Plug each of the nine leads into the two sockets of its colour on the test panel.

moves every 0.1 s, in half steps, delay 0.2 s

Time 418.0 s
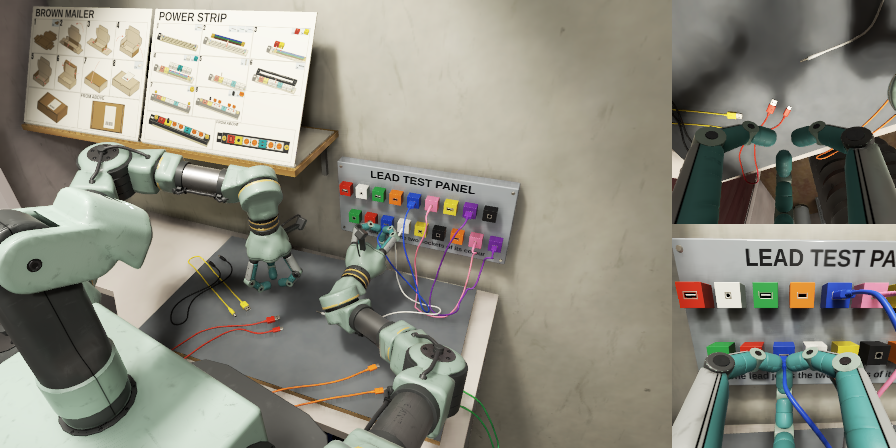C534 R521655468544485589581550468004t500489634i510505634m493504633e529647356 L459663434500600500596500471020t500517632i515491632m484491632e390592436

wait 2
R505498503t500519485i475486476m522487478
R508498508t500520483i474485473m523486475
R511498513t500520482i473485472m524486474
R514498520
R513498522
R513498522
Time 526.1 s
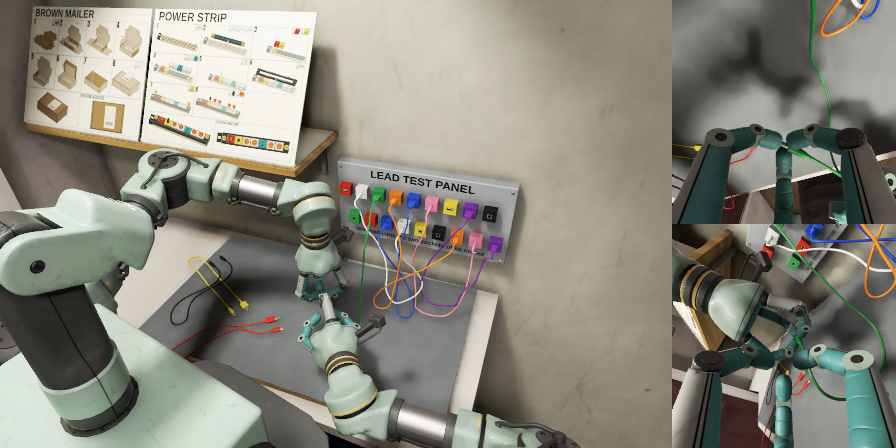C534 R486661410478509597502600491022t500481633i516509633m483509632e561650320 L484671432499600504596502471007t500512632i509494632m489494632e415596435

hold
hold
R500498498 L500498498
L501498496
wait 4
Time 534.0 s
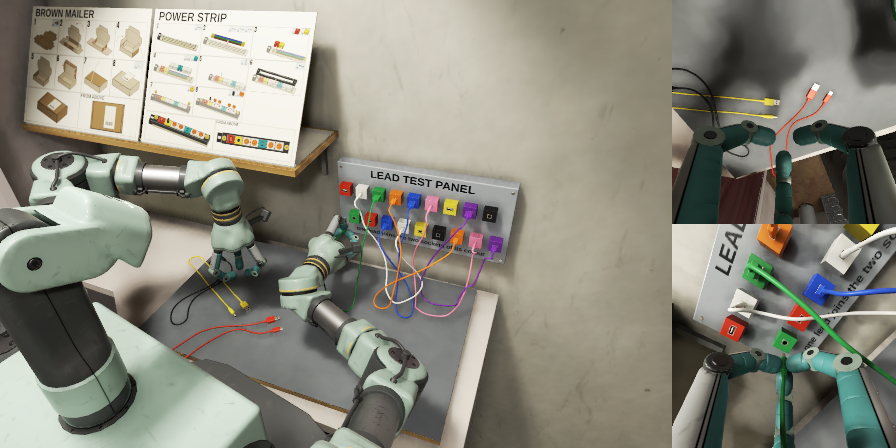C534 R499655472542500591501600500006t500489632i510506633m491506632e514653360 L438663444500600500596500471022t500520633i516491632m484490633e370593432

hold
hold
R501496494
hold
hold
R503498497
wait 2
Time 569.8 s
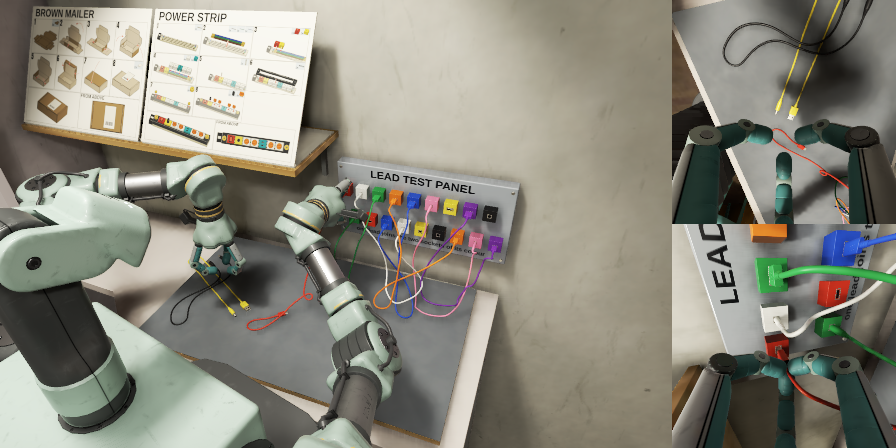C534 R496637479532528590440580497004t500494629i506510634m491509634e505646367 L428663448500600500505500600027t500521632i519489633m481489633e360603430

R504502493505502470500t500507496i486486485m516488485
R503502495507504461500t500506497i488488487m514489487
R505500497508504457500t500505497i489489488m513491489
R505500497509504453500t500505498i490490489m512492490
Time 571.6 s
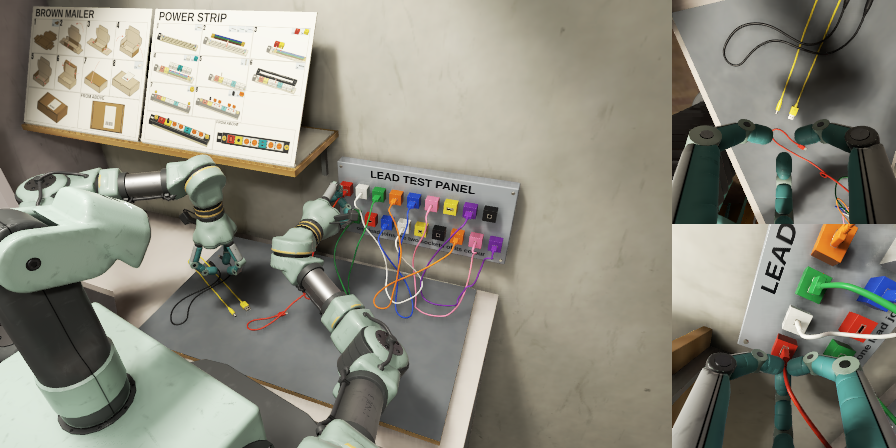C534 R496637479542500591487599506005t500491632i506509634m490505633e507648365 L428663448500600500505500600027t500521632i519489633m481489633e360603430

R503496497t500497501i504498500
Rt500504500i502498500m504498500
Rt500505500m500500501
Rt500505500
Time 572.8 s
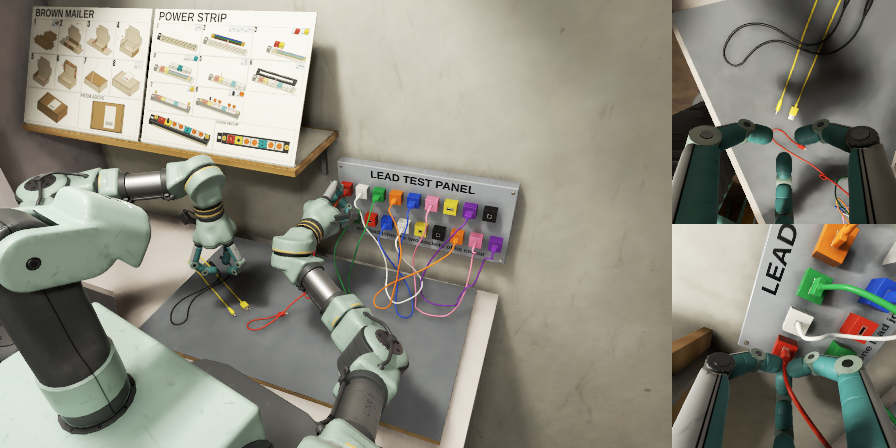C534 R497636479542500591487599506005t500490633i506509631m491505632e507648365 L428663448500600500505500600027t500521632i519489633m481489633e360603430

hold
R503498497499500498500i490491491
R503500497496500493500t500509493i494493494m511494491
R503500495495500487500t500502497i501497499m504499497
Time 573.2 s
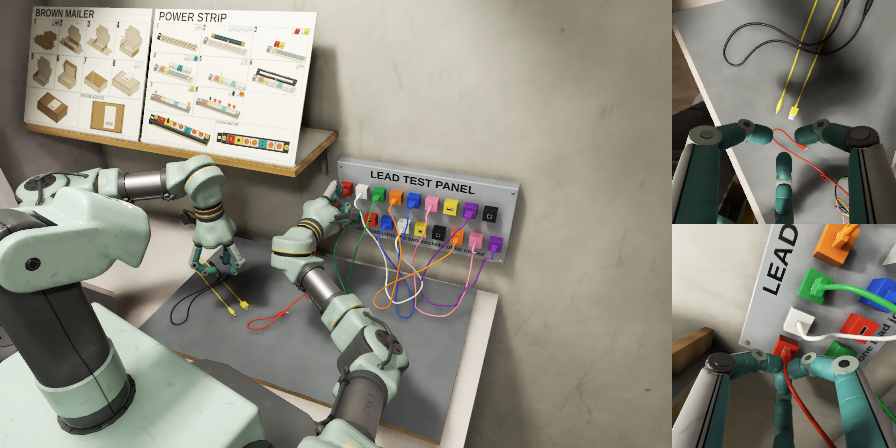C534 R497636479542500591487599506002t500490633i504507630m492504632e507648365 L428663448500600500505500600027t500521632i519489633m481489633e360603430

R503500495494500488500t500498499i506500502m498502500
Rt500497500i507501503m497503501
Rt500497500i507500503
Ri506499503
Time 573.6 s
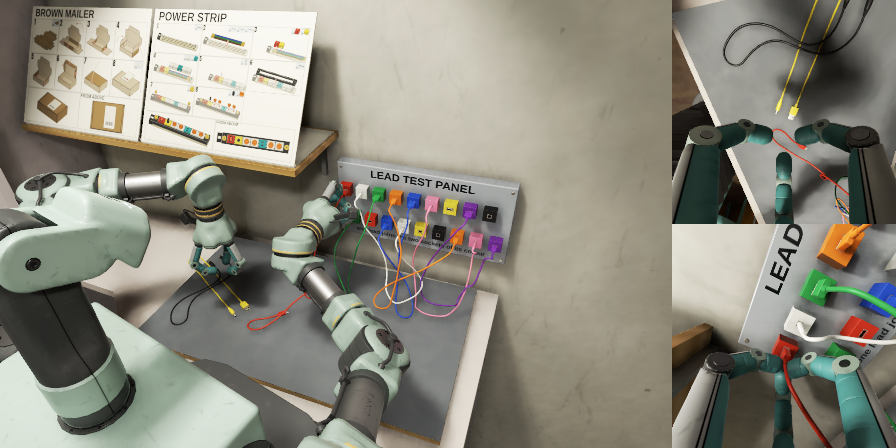C534 R497636479542500591492600504003t500489633i505507630m492504632e508647365 L428663448500600500505500600027t500521632i519489633m481489633e360603430

Rt500500499i505499502
Rt500501500i504500502
R500496500
R503496503
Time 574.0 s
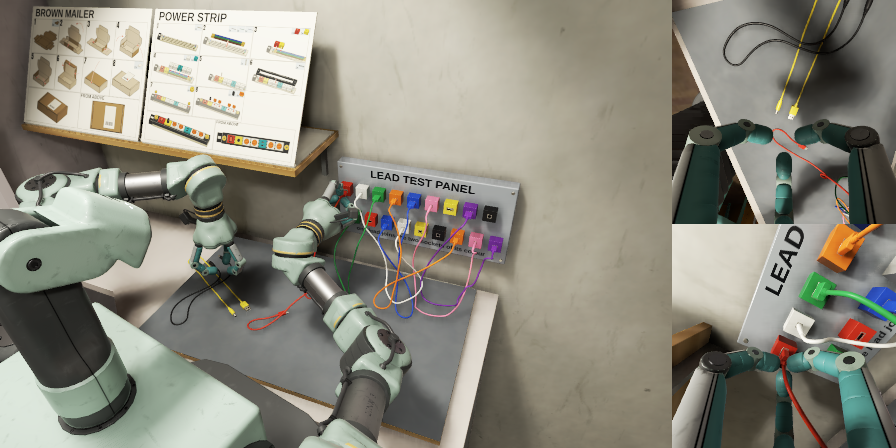C534 R497636479542500591494600503010t500487632i512506632m489506633e508647365 L428663448500600500505500600027t500521632i519489633m481489633e360603430

R505496505t500501499i498500499m502499498
R506496508t500506496i491496495m509495494
R506496510t500511492i485493490m515491488
R507496512t500515489i482490485m519488482
R511496515i483491486m519489483
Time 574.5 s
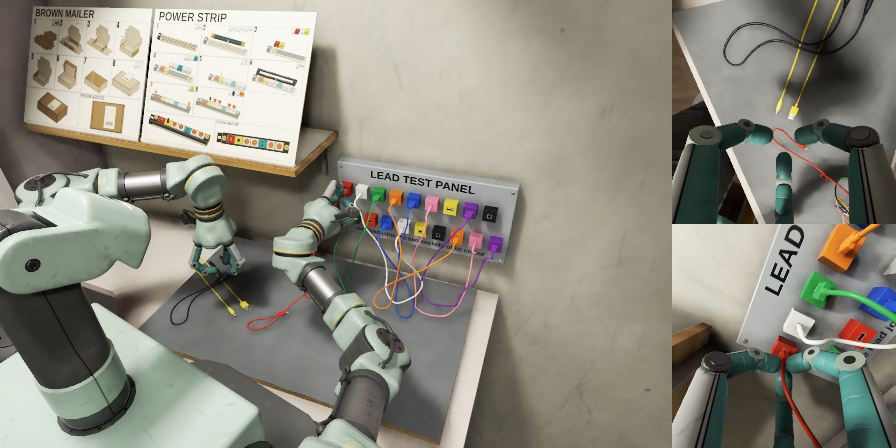C534 R497637479542500591494600503007t500488632i510505630m490506631e508647366 L428663448500600500505500600027t500521632i519489633m481489633e360603430

R514496518t500514490i484491487m519489484
R514498520m518489484
Ri484491488
hold
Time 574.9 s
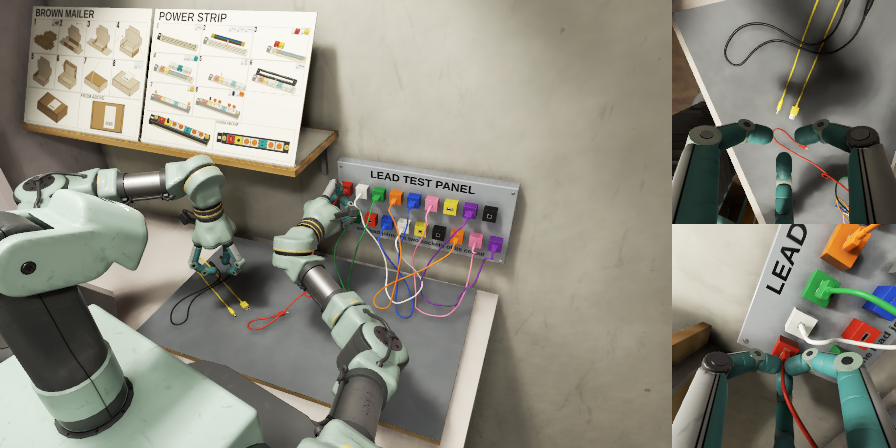C534 R497636480542500591494600503006t500489631i509505629m490506631e507646366 L428663447500600500505500600027t500521632i519489633m481489633e361603430

hold
R511496513
hold
hold
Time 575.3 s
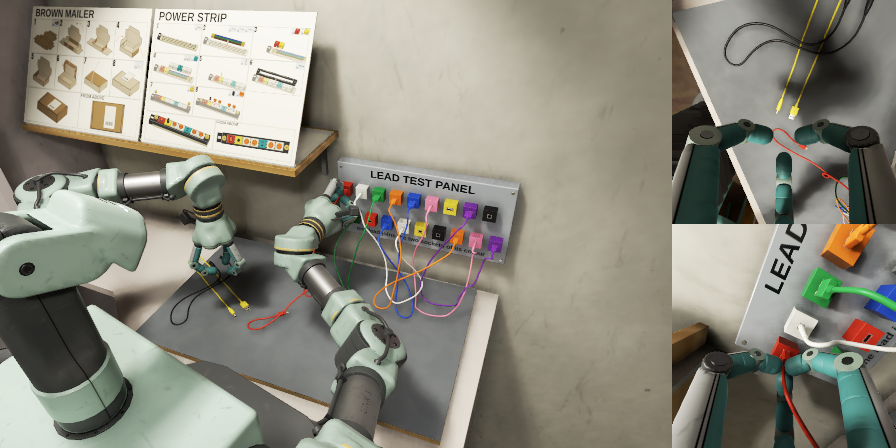C534 R497637481542500591494600503006t500489631i509505629m490506631e507645367 L428663448500600500505500600027t500521632i519489633m481489633e361603430

hold
hold
R509494504t500512492i485491489m518489485
R506494499t500507495i491494494m511493491
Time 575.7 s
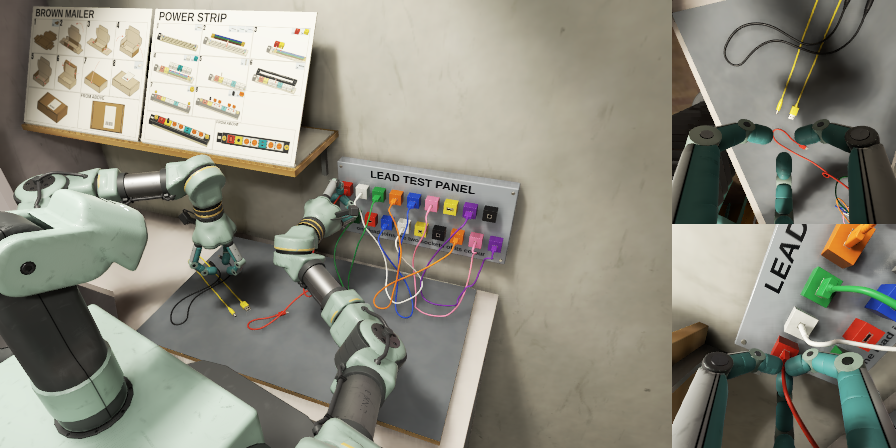C534 R497637481542500591494600503006t500489631i509505629m490506631e507645367 L428663448500600500505500600027t500521632i519489633m481489633e361603430

Rt500498500i501500501m501499498
R507494497t500493502i507504504m495502501
R504494493t500492502i508504504m494503501
R498494483i510505505m493503502
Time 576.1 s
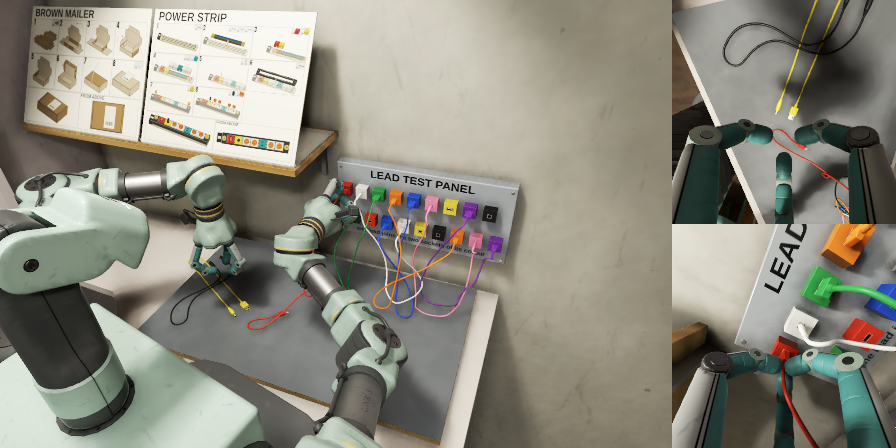C534 R497637481542500591494600503006t500489631i509505629m490506631e507645366 L428663448500600500505500600027t500521632i519489633m481489633e361603430

R489492467499500496500t500498500i510504505m497502501
R479488450497500493500i506503504
R466482426496500491500i500500501
R458478408496500491500i497499499
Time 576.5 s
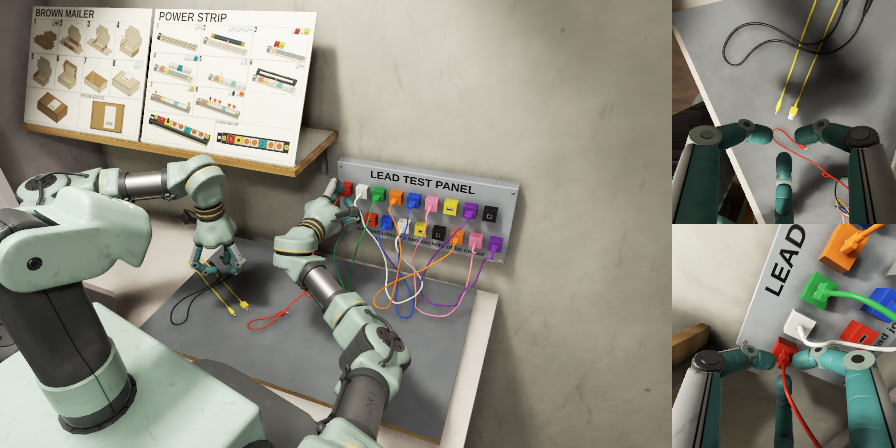C534 R497636479542500591495600503023t500481633i518510633m484509633e508647366 L428663448500600500505500600027t500521632i519489633m481489633e361603430

R451476390496500493500
R456476379m500499500e506556466
R482486375499496498500
R514500378498492500500
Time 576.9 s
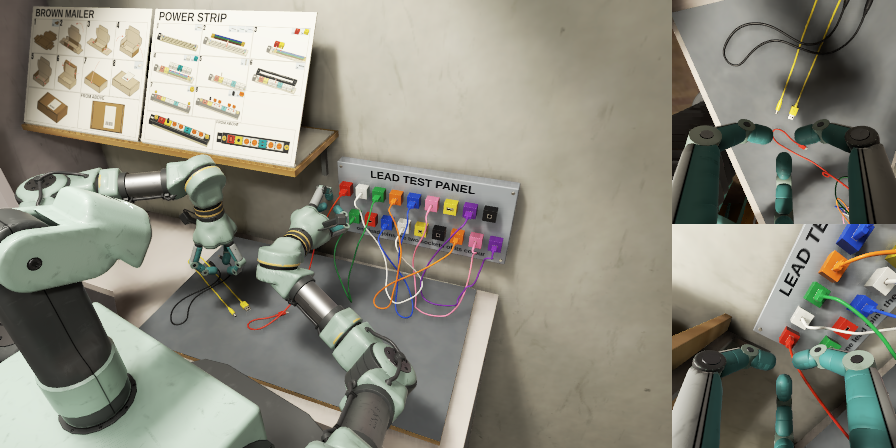C534 R490633465542500591499600500021t500481632i516509633m484510633e510654362 L428663448500600500505500600027t500521632i519489633m481489633e360603430

R556516382496488499500
R586526384496484501500
R608532387496482501500
R614534389495480503500
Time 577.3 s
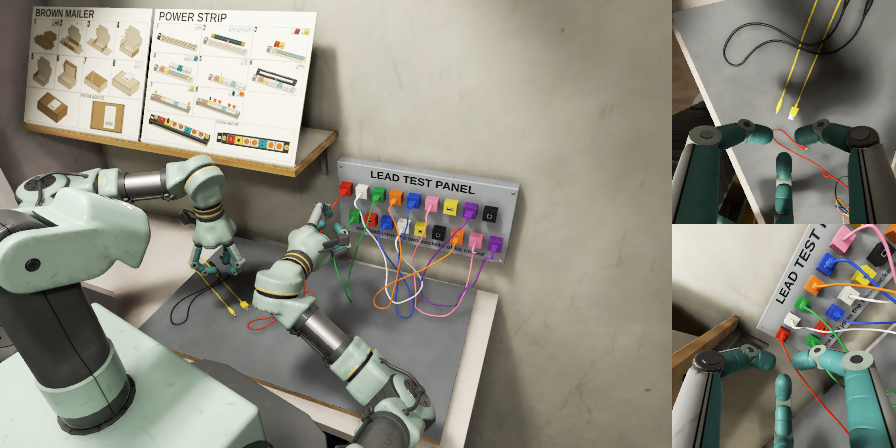C534 R493634446538502593500600498021t500481632i516509633m484509633e517663353 L428663448500600500505500600027t500521632i519489633m481489633e360603430

R616536389494480501500
R614536389494480501500
R616536389494480501500
R615534391493480503500
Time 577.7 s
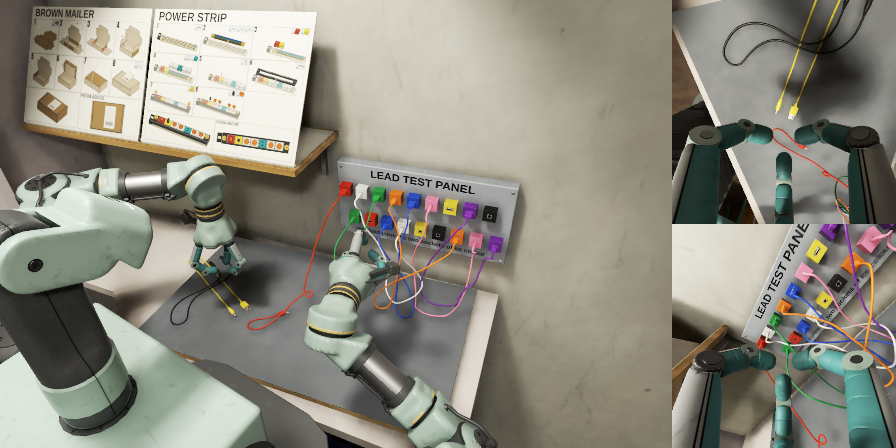C534 R510640429527505596499600495021t500481632i516509633m484509633e539667333 L428663448500600500505500600027t500521632i519489633m481489633e360603430

R615536391493480503500
R614534391493480503500
R613534393494482501500
R606532397494482501500
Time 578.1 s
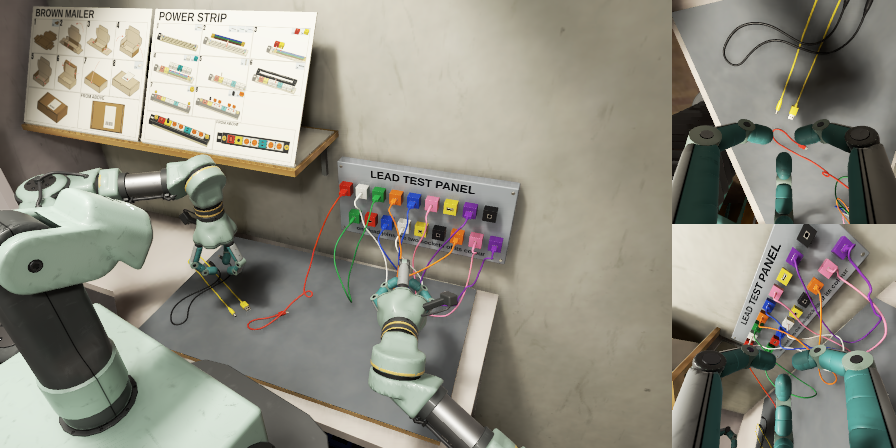C534 R529646412517508598499600492021t500481632i516509633m484509633e560661306 L428663448500600500505500600027t500521632i519489633m481489633e360603430

R588528414496484501500
R566520435496488501500
R538510461
hold
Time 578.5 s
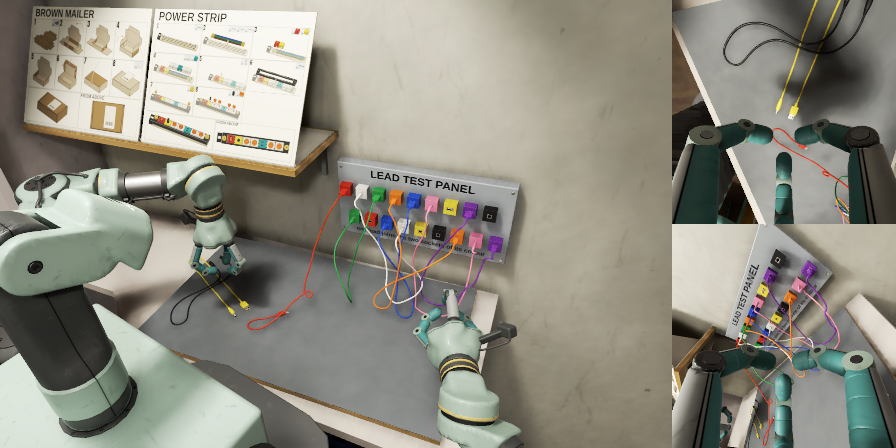C534 R543651398509511599499599489021t500481632i516509633m484509633e569648277 L428663448500600500505500600027t500521632i519489633m481489633e360603430

R503500495500498500500
hold
hold
hold
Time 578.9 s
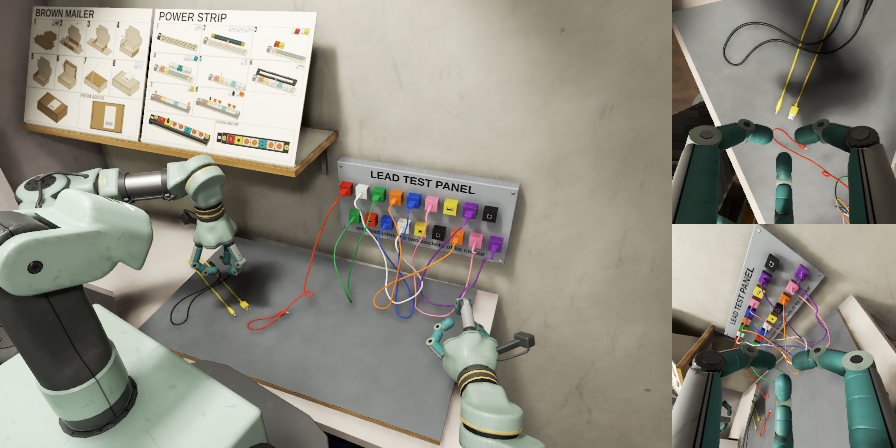C534 R548653394505512599499599488021t500481632i516509633m484509633e570644270 L428663448500600500505500600027t500521632i519489633m481489633e360603430

L510500494502510500500t500499500i498501499m501501499
L523506491504524499500t500497499i495503498m504503498
L545518484509548498500t500499500i498501499m501501500
R500498498 L563526478513566497500t500497499i496502498m504502499
L576534472516582493500t500500501i499500500m501500500
